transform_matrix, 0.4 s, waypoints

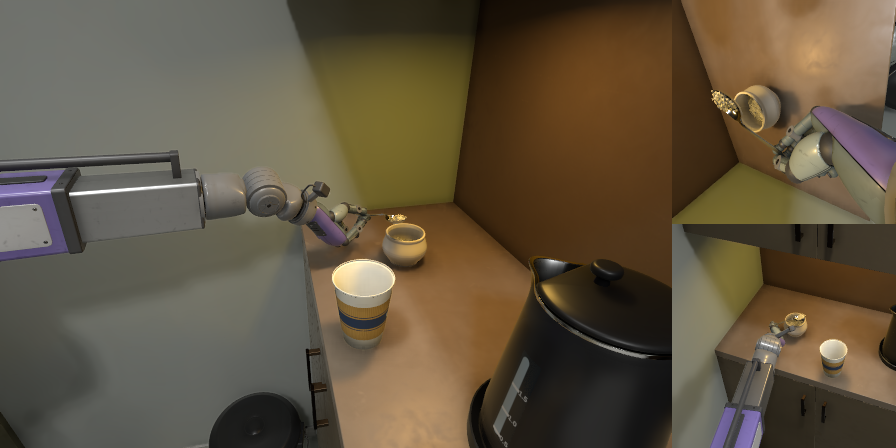R 850 -191 84, 99 13 -1, 3 -31 -95, 0, tips 15 41 122, 24 52 120, 6 53 123, -8 29 64, -17 31 56. Camera 389 -696 422, 54 70 -46, 78 -62 -2
matrix: 0.124 0.031 0.992 0.850 -0.942 -0.309 0.127 -0.191 0.311 -0.950 -0.009 0.084; gripper: 0.000; thumb: 0.015 0.041 0.122; index: 0.024 0.052 0.120; middle: 0.006 0.053 0.123; ring: -0.008 0.029 0.064; little: -0.017 0.031 0.056

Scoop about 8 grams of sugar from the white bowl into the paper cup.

matrix: 0.160 0.041 0.986 0.803 -0.937 -0.307 0.165 -0.213 0.310 -0.951 -0.011 0.100; thumb: 0.015 0.050 0.119; index: 0.023 0.047 0.119; middle: 0.006 0.050 0.121; ring: -0.009 0.029 0.063; little: -0.017 0.031 0.057
